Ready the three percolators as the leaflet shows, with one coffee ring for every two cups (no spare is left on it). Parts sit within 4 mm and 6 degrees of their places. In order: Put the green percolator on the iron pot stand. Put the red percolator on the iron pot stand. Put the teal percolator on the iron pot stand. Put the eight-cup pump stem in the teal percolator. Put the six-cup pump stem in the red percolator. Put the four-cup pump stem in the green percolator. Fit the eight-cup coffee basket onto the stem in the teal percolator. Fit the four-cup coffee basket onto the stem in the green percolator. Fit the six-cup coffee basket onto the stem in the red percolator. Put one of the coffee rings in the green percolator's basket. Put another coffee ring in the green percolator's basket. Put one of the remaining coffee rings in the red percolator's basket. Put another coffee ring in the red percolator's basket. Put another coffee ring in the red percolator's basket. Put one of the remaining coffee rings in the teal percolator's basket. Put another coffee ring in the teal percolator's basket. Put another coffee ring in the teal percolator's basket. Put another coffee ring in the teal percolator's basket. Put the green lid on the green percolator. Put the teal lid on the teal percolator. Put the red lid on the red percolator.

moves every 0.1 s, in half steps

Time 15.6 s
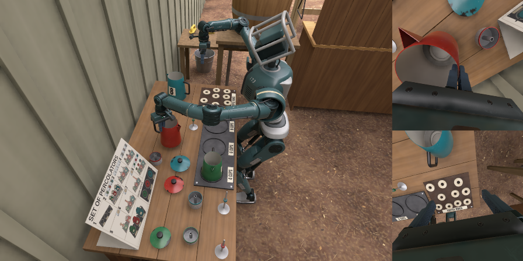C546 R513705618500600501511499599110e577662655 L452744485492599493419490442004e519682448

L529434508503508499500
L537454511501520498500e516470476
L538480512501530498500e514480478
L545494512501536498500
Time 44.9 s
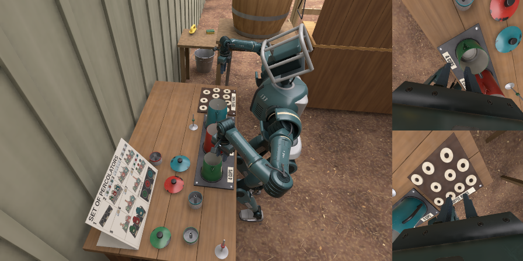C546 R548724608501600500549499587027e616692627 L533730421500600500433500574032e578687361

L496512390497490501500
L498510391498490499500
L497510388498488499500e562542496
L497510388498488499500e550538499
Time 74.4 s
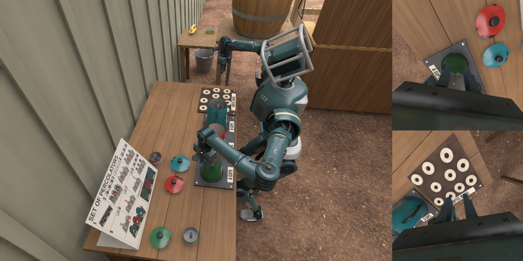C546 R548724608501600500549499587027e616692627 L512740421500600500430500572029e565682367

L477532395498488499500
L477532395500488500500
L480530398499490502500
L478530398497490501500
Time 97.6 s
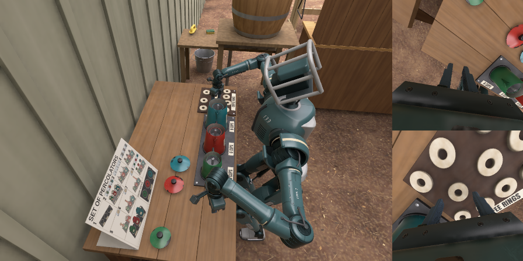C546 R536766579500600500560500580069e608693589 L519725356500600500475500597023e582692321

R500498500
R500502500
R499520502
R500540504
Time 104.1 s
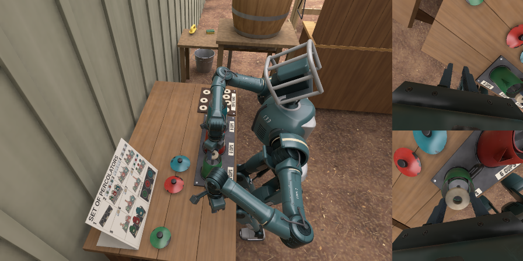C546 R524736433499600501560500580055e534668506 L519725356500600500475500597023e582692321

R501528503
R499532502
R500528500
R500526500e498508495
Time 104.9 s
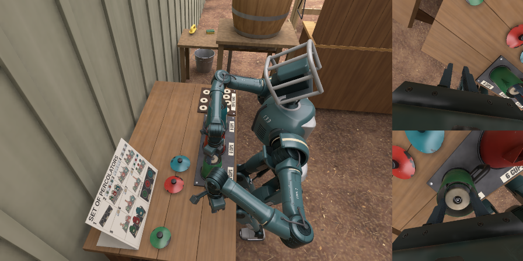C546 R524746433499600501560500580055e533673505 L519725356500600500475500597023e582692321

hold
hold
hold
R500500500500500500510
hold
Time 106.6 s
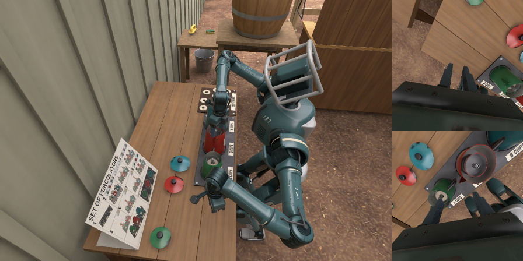C546 R530718460499600500561501579069e542658534 L519725356500600500475500597023e582692321

R526502613501504498500
R525504610
R525504610503504499500
R525504610
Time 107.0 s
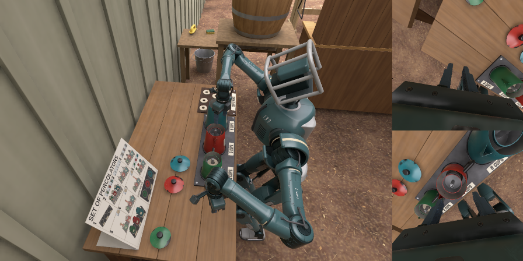C546 R535719484499600500563501578069e553662557 L519725356500600500475500597023e582692321

R525504610e579524592
R525504610501502498500
R525506610501504498500
R525506612
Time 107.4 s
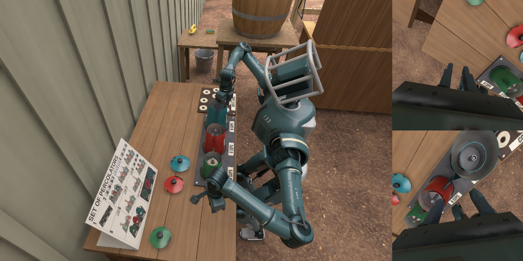C546 R540719504499600500564501577069e571669576 L519725356500600500475500597023e582692321

R525504612503504499500
R526506613
R525512612503504499500
R524518608
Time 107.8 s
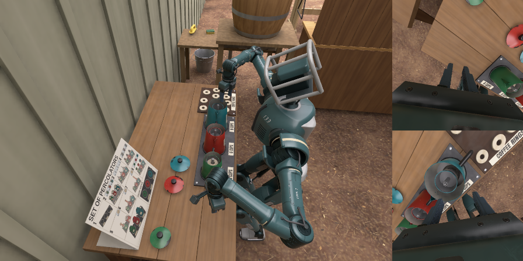C546 R546720531499600500566500575069e594681587 L519725356500600500475500597023e582692321

R525528606501502498500
R523538605501504498500
R521552600
R522564594
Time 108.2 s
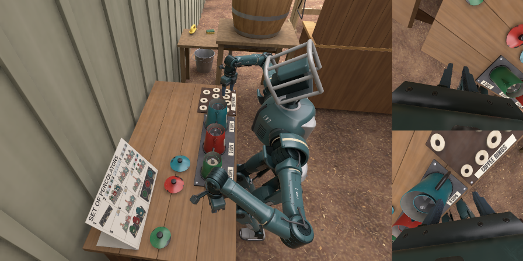C546 R551728553500600500568500573069e615692589 L519725356500600500475500597023e582692321

R520574586502502501500e570540488 Le501500498
R517580579e560536486
R516586572
R516592565503502499500
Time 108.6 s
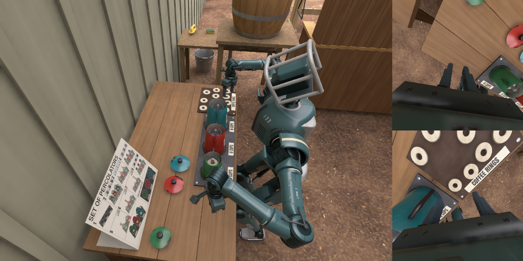C546 R555745570500600500568501573069e628700586 L519725357500600500475500597023e582692321

R515594563
R515588558
R512572548e515504495
R508550534502502501500e505504498
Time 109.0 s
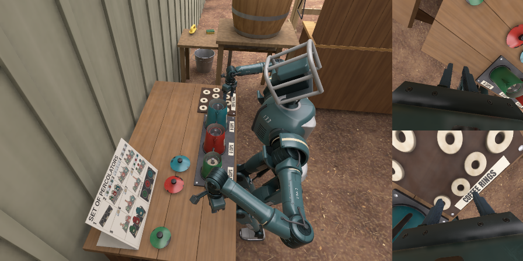C546 R558763582500600500569500572069e633700585 L519725357500600500475500597023e582692321

R504524517e503502499
Re503500499
hold
hold
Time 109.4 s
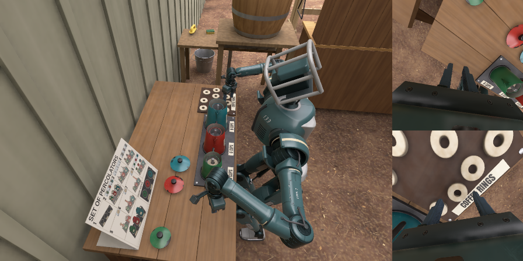C546 R558766584500600501570500572069e633700585 L519724356500600500475500597023e582692321

R500512500
R500524500
R500532500
R500534500
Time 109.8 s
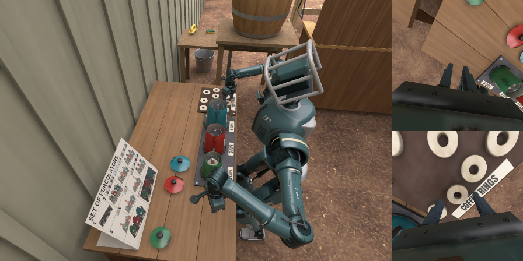C546 R558771584500600501570499572069e632700585 L519725356500600500475500597023e582692321

R500530500
R500522500
R500512500
hold
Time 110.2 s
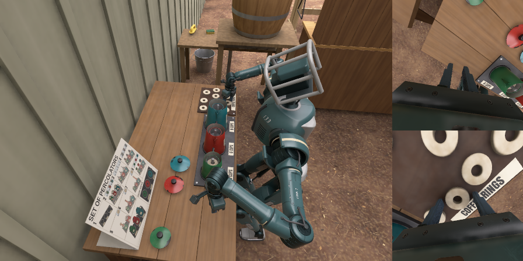C546 R558775584500600501570500572069e631699586 L519725356500600500475500597023e582692321

hold
R500500500500500500481
hold
hold
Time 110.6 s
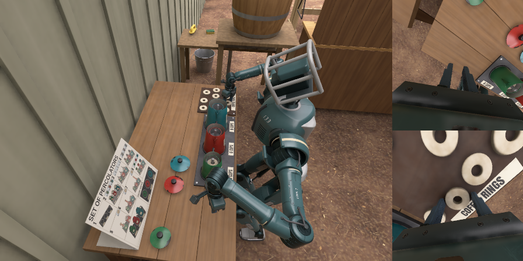C546 R558775584500600501570500572058e631699586 L519725356500600500475500597023e582692321

hold
hold
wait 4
R500496500
R500490500
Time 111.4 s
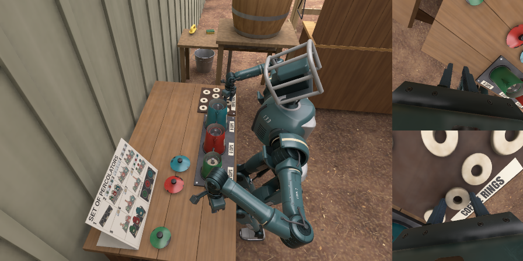C546 R558775584500600501570499572056e631699586 L519725356500600500475500597023e582692321

R500474500e510510496
R499456497
R496432488
R494412474
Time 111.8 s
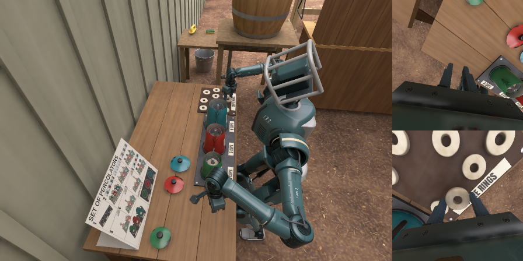C546 R558763583499600501570500572056e633700585 L519725357500600500475500597023e582692321

R489406459
R486410444498498499500e480502507
R485418433498496499500
R481426425
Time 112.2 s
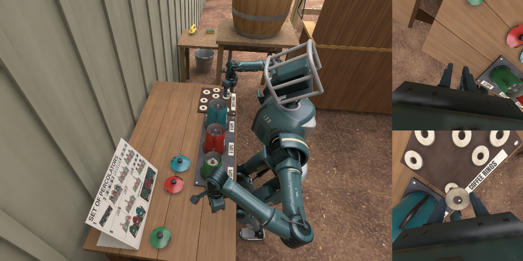C546 R555744570499600501569500573056e630700586 L519725357500600500475500597023e582692321

R482430419499496497500
R481434416
R479436415498496499500
R478438413
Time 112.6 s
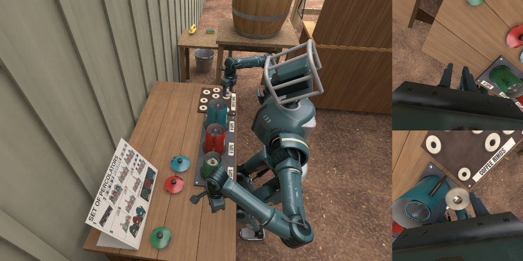C546 R551730552500600501567499574056e616693589 L519725356500600500475500597023e582692321

R479446411500498500500
R478452406500498500500
R478460402497496501500e409440484
R477470399e410436476
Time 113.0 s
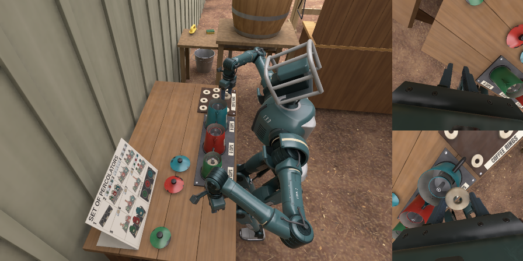C546 R546720532500600501565499576056e597682588 L519725357500600500475500597023e582692321

R476482397498498499500
R474492396498496499500
R473502393
R475510394497496501500e405458436
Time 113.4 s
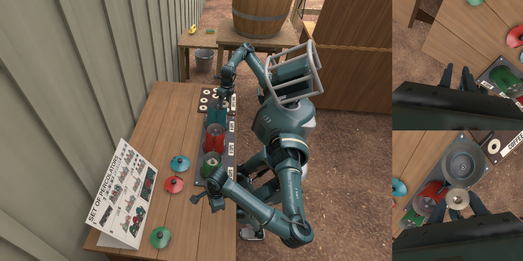C546 R542719512500600502564499577056e575670579 L519725356500600500475500597023e582692321

R475518394497496501500e409462427
R474522396497496501500
R473524398
R474524396499496502500
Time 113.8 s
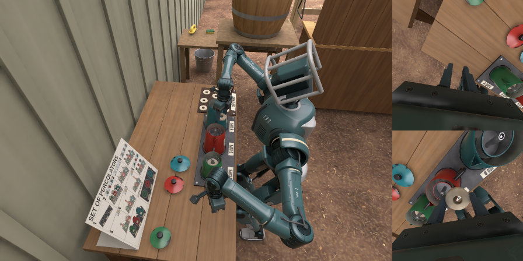C546 R537723490500600501562499579056e556664562 L519725357500600500475500597023e582692321

R474524396499496502500e431490406
R473524398497496501500e442494404
R473526398
R473526398497496501500
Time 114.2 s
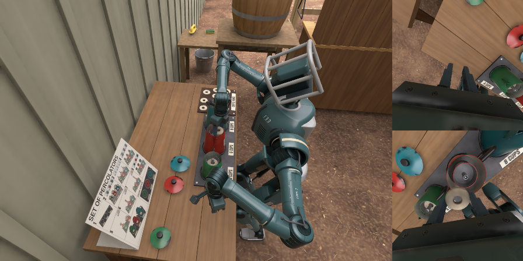C546 R531729465500600501560499580056e542663541 L519725356500600500475500597023e582692321

R473524393
R474524396499496502500
R475524399
R474522407499496502500e487516408
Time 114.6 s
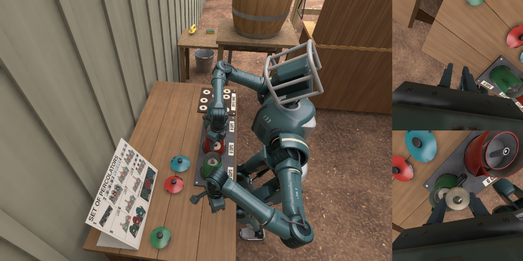C546 R527733443500600501558499582056e535667519 L519725356500600500475500597023e582692321

R477518425e493512423
R483514447
R489508474
hold
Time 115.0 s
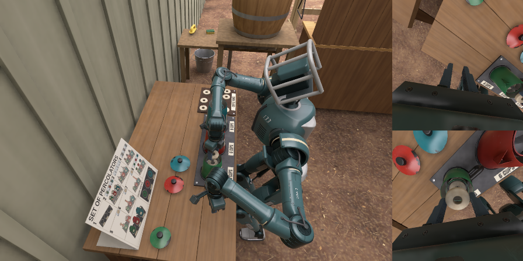C546 R524736433500600501557499582056e534669506 L519725356500600500475500597023e582692321

hold
hold
R500514500
R500528500
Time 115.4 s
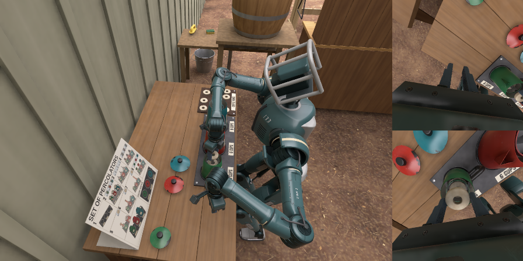C546 R524738433499600501557500582056e534669507 L519725356500600500475500597023e582692321

R500532500
R500526500
R500524500
R500522500
